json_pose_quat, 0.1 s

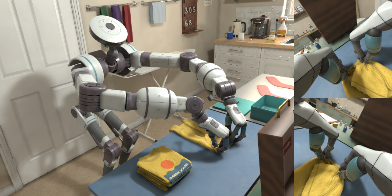R 955 -164 824, 1 15 -99, 100 -5 0, 0, tips 22 47 154, 31 62 155, 6 63 154. L 989 -62 825, -6 -13 -99, -89 45 -1, 0, tips 22 -45 154, 31 -63 155, 6 -65 153. Base. Camera 1228 -1060 1485, -55 73 -39, 81 58 -7
{"right": {"position": [0.955, -0.164, 0.824], "rotation": [0.054, -0.721, -0.688, -0.056], "gripper": 0.000, "thumb": [0.022, 0.047, 0.154], "index": [0.031, 0.062, 0.155], "middle": [0.006, 0.063, 0.154]}, "left": {"position": [0.989, -0.062, 0.825], "rotation": [0.061, 0.523, -0.849, 0.041], "gripper": 0.000, "thumb": [0.022, -0.045, 0.154], "index": [0.031, -0.063, 0.155], "middle": [0.006, -0.065, 0.153]}, "base": [0.000, 0.000, 0.000]}

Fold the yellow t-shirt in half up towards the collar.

{"right": {"position": [0.953, -0.164, 0.835], "rotation": [0.044, -0.721, -0.689, -0.062], "thumb": [0.025, 0.078, 0.140], "index": [0.028, 0.041, 0.145], "middle": [0.007, 0.055, 0.149]}, "left": {"position": [0.987, -0.062, 0.835], "rotation": [0.054, 0.522, -0.850, 0.050], "thumb": [0.025, -0.077, 0.141], "index": [0.028, -0.041, 0.145], "middle": [0.007, -0.058, 0.150]}}
